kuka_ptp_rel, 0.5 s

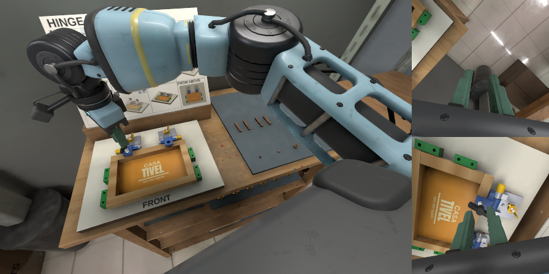R joints 134 0 -99 69 -73 87 -47, 537 52 113, 0 0 -100, 91 41 0, 20. L joints 145 63 -83 116 -66 111 -97, 401 308 244, 0 0 -100, -42 91 0, 25. Torso joints 372. Base. Head -26 48. Camera 197 -35 422, 60 -29 -74, -44 -90 0

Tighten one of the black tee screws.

R: PTP_REL {A1 -3.47, A2 0.46, A3 2.38, A4 0.49, A5 -3.89, A6 0.73, A7 -38.41}
